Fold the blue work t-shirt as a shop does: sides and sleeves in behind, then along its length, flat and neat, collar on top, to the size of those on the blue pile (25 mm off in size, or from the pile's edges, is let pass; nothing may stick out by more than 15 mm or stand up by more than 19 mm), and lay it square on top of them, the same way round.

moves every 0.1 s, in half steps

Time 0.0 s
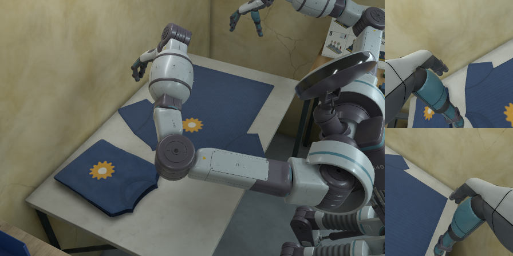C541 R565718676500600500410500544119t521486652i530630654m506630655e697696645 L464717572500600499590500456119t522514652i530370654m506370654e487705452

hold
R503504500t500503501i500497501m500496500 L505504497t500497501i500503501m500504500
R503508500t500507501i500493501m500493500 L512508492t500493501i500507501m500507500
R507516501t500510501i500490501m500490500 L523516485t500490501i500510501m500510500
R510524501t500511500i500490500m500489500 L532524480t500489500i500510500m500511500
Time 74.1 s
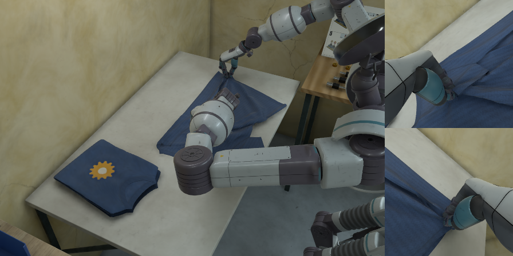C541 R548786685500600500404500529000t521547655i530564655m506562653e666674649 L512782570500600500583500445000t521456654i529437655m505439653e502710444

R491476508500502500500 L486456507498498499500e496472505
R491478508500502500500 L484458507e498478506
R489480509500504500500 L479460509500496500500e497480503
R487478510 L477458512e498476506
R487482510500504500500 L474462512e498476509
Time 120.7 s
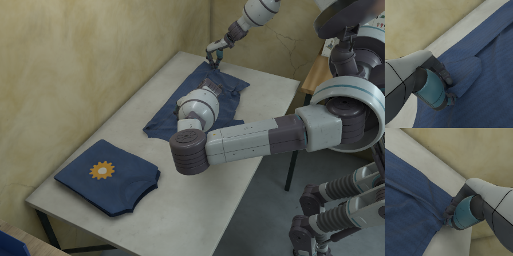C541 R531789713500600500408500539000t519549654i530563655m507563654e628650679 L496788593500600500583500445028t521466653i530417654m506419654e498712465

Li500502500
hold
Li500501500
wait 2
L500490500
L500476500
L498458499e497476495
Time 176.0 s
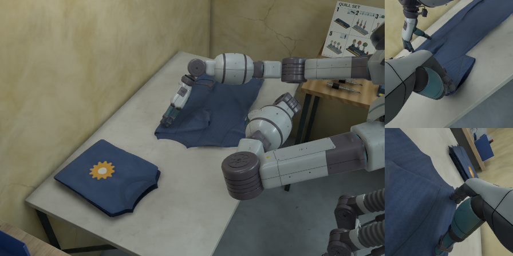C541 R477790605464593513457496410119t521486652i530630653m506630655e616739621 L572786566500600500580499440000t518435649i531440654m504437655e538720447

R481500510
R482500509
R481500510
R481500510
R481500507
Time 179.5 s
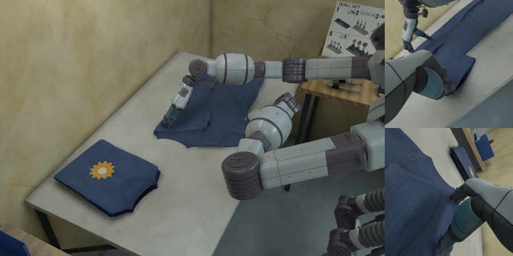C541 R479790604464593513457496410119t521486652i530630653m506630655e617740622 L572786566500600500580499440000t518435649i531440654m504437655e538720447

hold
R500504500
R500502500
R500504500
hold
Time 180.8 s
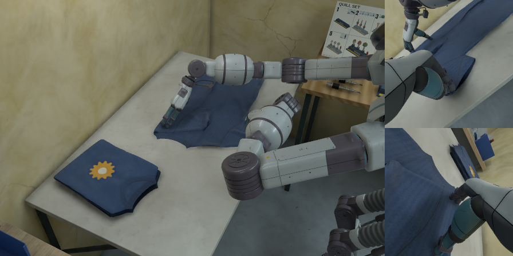C541 R478791604464593513457496410119t522486652i530630653m506630655e616740621 L572786566500600500580500440000t518435649i531440654m504437655e538720447

R484502507
R482502506501500498500
R484502507
R484502507
R482502509
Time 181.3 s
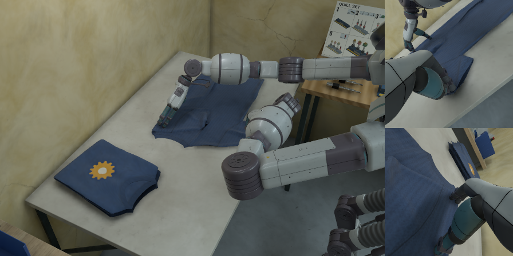C541 R474791606465593513457497410119t522486652i530630653m506630655e611737617 L572786566500600500580500440000t518435649i531440654m504437655e538720447

R482502509
R484502510
R486502507
R486502507t499502500
R489502504i499500500
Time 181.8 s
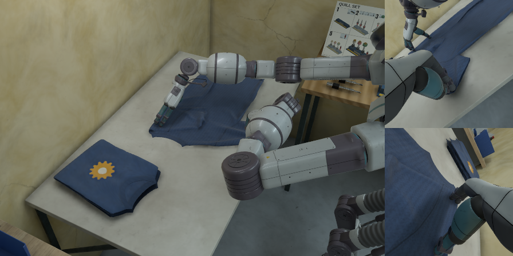C541 R470791608465593513457497410119t522486651i530630653m506630655e606733613 L572786566500600500580500440000t518435649i531440654m504437655e538720447

R493502502t500503500
Rt500504501
R499500502t500504501i500499500
hold
hold
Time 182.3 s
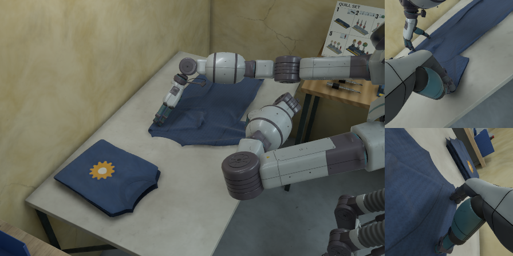C541 R469791609465593513457497410119t522490652i529629653m506630655e605732612 L572786566500600500580500440000t518435649i531440654m504437655e538720447

Rt500502500
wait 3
Rt501502501
Ri501500500
hold
Rt501501500
hold
hold
Ri500499500
Ri500498500
Ri500496501
Ri499495501
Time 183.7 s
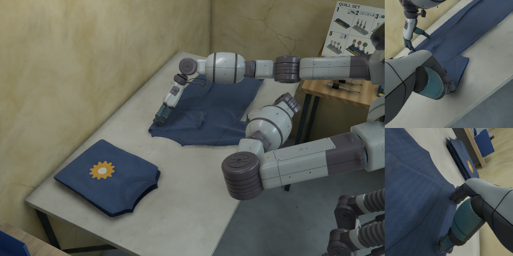C541 R469791609465593513457497410118t522491652i530627654m506630655e605732612 L572786566500600500580500440000t518435649i531440654m504437655e538720447

Ri499493502
Ri499493502
Ri500494502
Ri500494502
hold
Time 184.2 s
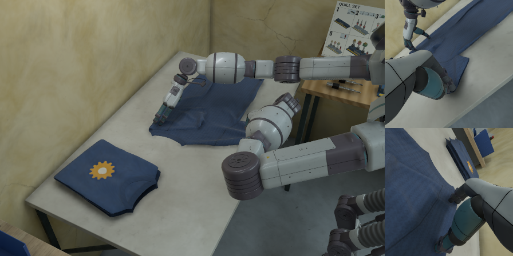C541 R469791608465593513457497410114t522491652i529620656m506630655e605732612 L572786566500600500580500440000t518435649i531440654m504437655e538720447

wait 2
Ri501499500
Ri501500500
hold
Ri501501500
hold
Ri501501499
Ri500501499
hold
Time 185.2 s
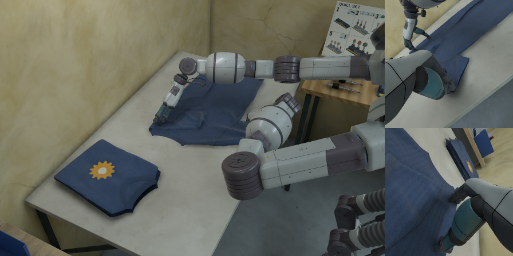C541 R469791609465593513457497410114t522491652i530621655m506630655e605732612 L572786566500600500580500440000t518435649i531440654m504437655e538720447

Ri500500501
Rt500501500i500500501
Ri500498500
Ri500499500
Ri501501499
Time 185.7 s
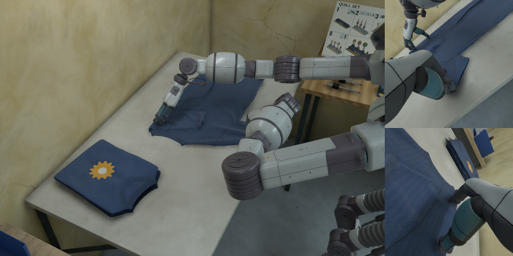C541 R469791608465593513457497410112t522492652i529618657m506630655e605732612 L572786566500600500580500440000t518435649i531440654m504437655e538720447

Ri501506498
Ri501508497
Ri501511497
Ri501512496
Ri501511496
Ri501508497
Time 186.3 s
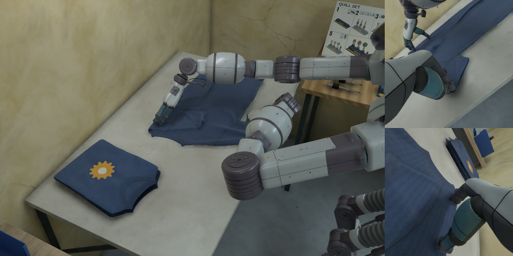C541 R469791609465593513457497410116t522492652i530627654m506630655e605732612 L572786566500600500580500440000t518435649i531440654m504437655e538720447

hold
Ri501507497
hold
Rt500501501i500505498
hold
hold
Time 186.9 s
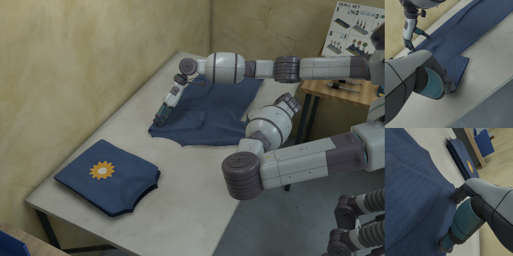C541 R469791609465593513457497410119t522492653i530631653m506630655e605732612 L572786566500600500580500440000t518435649i531440654m504437655e538720447

Rt501500500i500503499
Ri500499500
hold
hold
R499502502 L503500500
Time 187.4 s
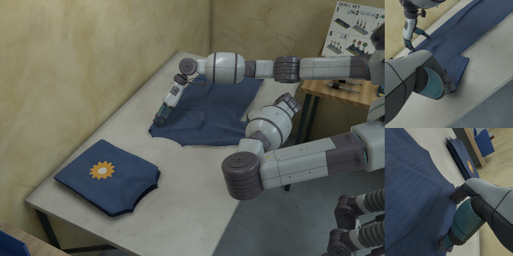C541 R469791609465593514457497410118t522492652i530631653m506630655e605732612 L572786566500600500580500440000t518435649i531440654m504437655e538720447

R496502502 L505502497
R496502502 L508504496
R496502502 L509504495
R495502503 L509504495
R492502504 L509504495
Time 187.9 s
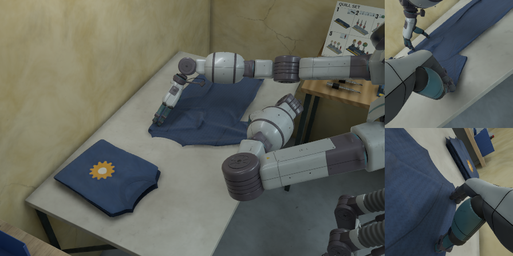C541 R468791609465593514457497410119t523491652i530631653m506630655e604731610 L574786564500600500580500440000t518435649i531440654m504437655e538721447

R493502502 L509504495
R493502502t499500500 L511504493
R495502503 L511504493
R493502502i499499501 L511504493
R495504503 L509502495
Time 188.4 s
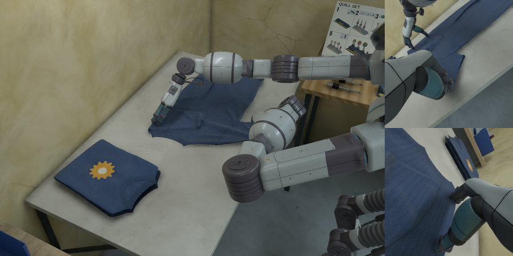C541 R467791610465593514457497410119t523491652i530631653m506630655e602729608 L576787563500600500580500440000t518435649i531440654m504437655e539722447

R493502502t498501500 L509504495
R495502503 L508504496
L507504498
R496502502 L504502498
hold
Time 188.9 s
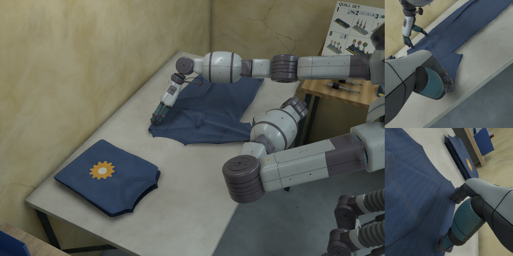C541 R466791610465593514457497410119t522491652i530630653m506630655e600727606 L578788562500600500580500440000t518435649i531440654m504437655e539723447

Ri501500500 L501500498
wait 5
Ri500499500
Rt498501500
Ri499500500
Ri499500500
Ri499499500
Ri500498500
Ri500497501
Ri500496501
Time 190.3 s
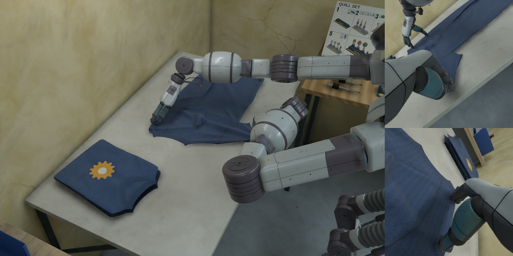C541 R466791610465593514457497410118t522491652i530628653m506630655e600727606 L578788562500600500580500440000t518435649i531440654m504437655e539723447

Ri500495502
Ri500495501
Ri500495501
Ri500495501
Ri500496501
Ri500495502
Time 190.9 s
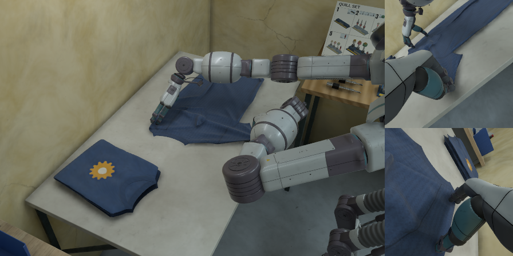C541 R466791610465593513457497410114t521492652i529622655m506630655e600727606 L578788562500600500580500440000t518435649i531440654m504437655e539723447

Ri500496501
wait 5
Rt500501500
hold
hold
Ri501499501
Rt501500500
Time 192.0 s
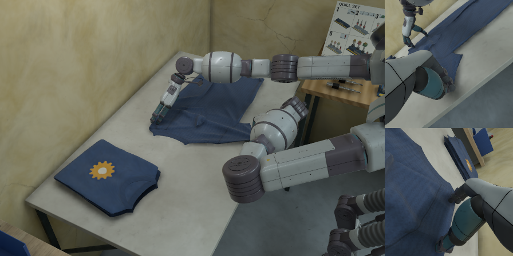C541 R466791610465593513457497410113t522492652i529620656m506630655e600727606 L578788562500600500580500440000t518435649i531440654m504437655e539723447

Ri501498500
Ri501500500
Ri501502499
hold
Ri500503499
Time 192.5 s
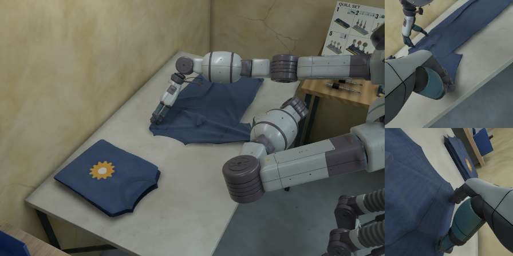C541 R466791610465593513457497410114t523491652i530621656m506630655e600727606 L578788562500600500580500440000t518435649i531440654m504437655e539723447

Rt499500500
hold
hold
Ri500499500
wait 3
Ri500498501
hold
Ri500497501
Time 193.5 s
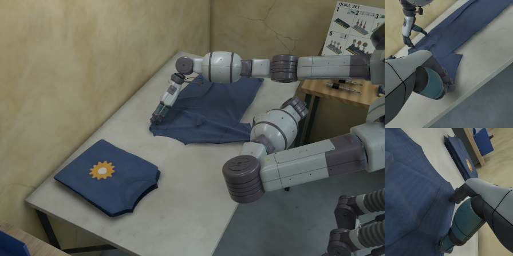C541 R466791610465593513457497410114t522491652i530621656m506630655e600727606 L578788562500600500580500440000t518435649i531440654m504437655e539723447

hold
Ri500498500
hold
Ri500499500
hold
Rt500500499
L496500502e497490503
Ri500498501 L488500505
Rt501500500 L484500507
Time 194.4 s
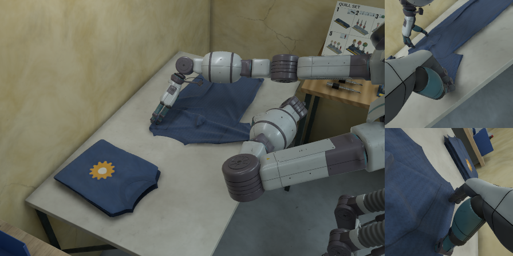C541 R466791610465593513457497410115t522491651i530621656m506630655e600727606 L577788563500600500580500440000t518435649i531440654m504437655e539722447

L482500509
Ri500498500 L482500509
Ri500499500 L482500509
Ri500500499 L482500509
L482500509
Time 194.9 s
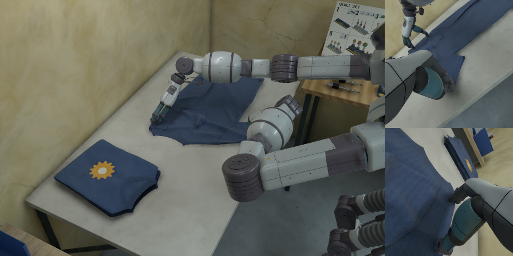C541 R466791610465593513457496410115t523491651i529621655m506630655e600727606 L573788565500600500580499440000t518435649i531440654m504437655e538721447

Ri501500500 L486500507
hold
Ri501498501
hold
hold
Ri500498500
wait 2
Ri500497501
Ri500496502
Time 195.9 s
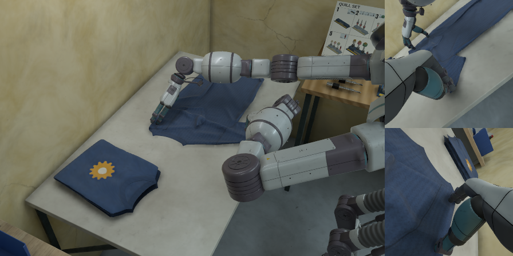C541 R466791610465593513457497410114t523491651i530620655m506630655e600727606 L572788565500600500580500440000t518435649i531440654m504437655e538721447

hold
R500498500t499512504i500497500m500497500
R502486501t498514503i500497499m500493500
R502470501t498516502i500498498m500490500
R503450503m500489499
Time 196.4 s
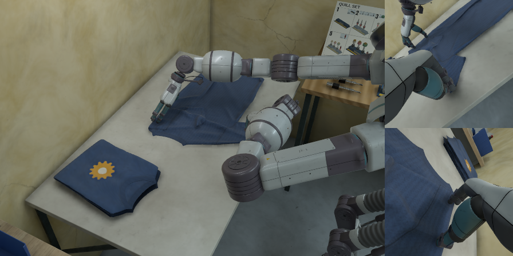C541 R466789610465593513457497410095t522504654i529615657m506624655e601727608 L571788565501600500580499440000t518435649i531440654m504437655e538721447

R506438500500502500500t500507499i500498498m500489500
R513438503497506500500t500507499i500494499m500489500
R522446508494512498500t500508499i500491499m500489500
R530454517493518496500t500509500i500490500m500489500
R539456525491522495500t500510500i500490500m500489500e548508564
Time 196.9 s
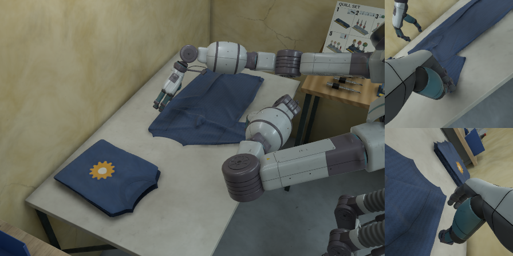C541 R469776611467593513452496412073t521514653i529608654m506608654e608728618 L571788565501600500580499440000t518435649i531440654m504437655e538721446

R551460532491522495500t500509500i500489500m500489500e559508570
R560460540491522495500t500508500i500489500m500489500e565510572
R569464545490522494500t500508500i500489500m500489500e570512569
R573468550490522494500t500508500i500489500m500489500
R577468554491522495500t500502500i500497500m500499500
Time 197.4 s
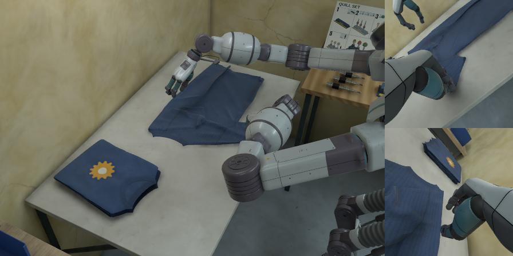C541 R485765622474596513434492425040t521529653i529589654m506589655e624730636 L571787565500600500580500440000t518435649i531440654m504437655e538721446

R582474558491522495500t501513497i500491498m500495498
R585476561491522495500t500499500i501499500m500498500
R583478559490522494500t500499500m500499500
R583484557490522494500t500508499i500494500m500497500e581498553
R581488555492522494500t500499500i500499500m500499500
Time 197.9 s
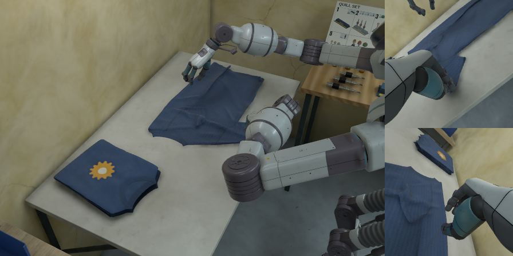C541 R504759635480597510421490439034t521532653i530585654m506586654e645732650 L572788565501600500580499440000t518435649i531440654m504437655e539721446

R580494554492522494500t500505499i500497499m500497499
R577496549492522494500t500494502i500503501m500500501
R574500546492522494500t500496501
R572502545494522495500
R572504545495524496500
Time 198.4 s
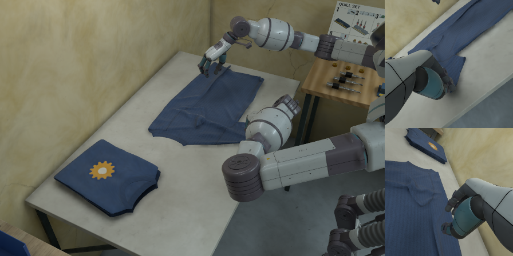C541 R526758648486599507410491458032t521532653i530584655m506585655e664732659 L571788565501600500580499440000t518435649i531440654m504437655e538721446

R575506545495524496500
R576508546495522496500e580488526
R578510547494522495500e582484524
R578512547494522495500
R576514546497524495500
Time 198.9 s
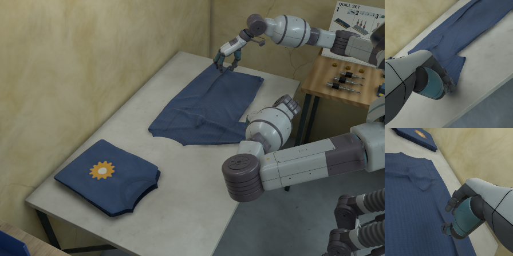C541 R545760659491599506403492477033t521531653i530584655m506585655e685730665 L572788565501600500580499440000t518435649i531440654m504437655e538721446

R576514546497524495500
R576514543495522496500
R576518543494522495500
R575520542495522496500
R573520540497524495500
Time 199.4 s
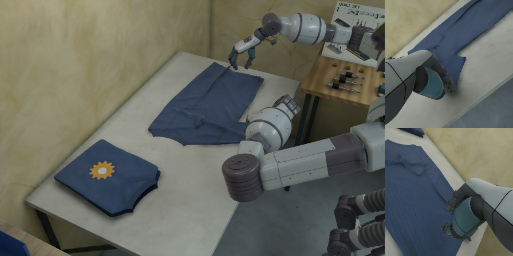C541 R564764670495600503400495497033t521531653i530584655m506585655e705726668 L572788565501600500580499440000t518435649i531440654m504437655e538721446

R571522536497524495500
R571522534494524495500
R568526531495522496500e565464500
R564530530497520497500
R558534525497518497500
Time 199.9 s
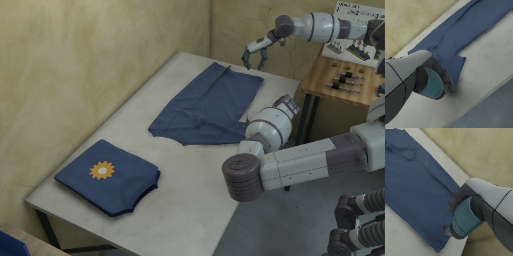C541 R582770679499600501401499517033t521531653i530584655m506585655e722718668 L571787565500600500580500440000t518435649i531440654m504437655e539721446

R551542520497516497500
R540540515498512499500
R529536509501510498500
R517524504
hold
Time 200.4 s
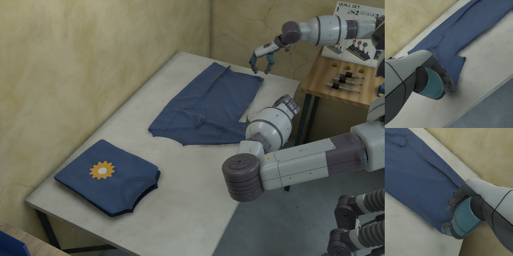C541 R591779682500600500404500527033t521531653i530584655m506585655e730714667 L572788565500600500580499440000t518435649i531440654m504437655e539721446

hold
hold
L501506498
L505510497
L508514496
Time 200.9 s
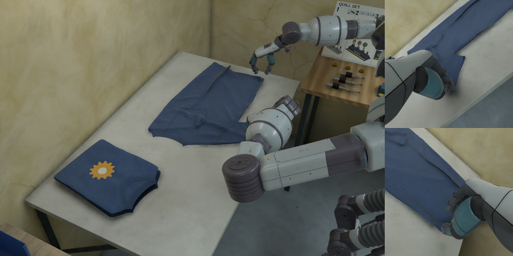C541 R591779682500600500404500527033t521531653i530584655m506585655e730714667 L572789565500600500580499440000t518435649i531440654m504437655e539722446

L508512496
L505508497
hold
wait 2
Lt506488494i498512494m503510495
Lt505505500i499496500m502499498
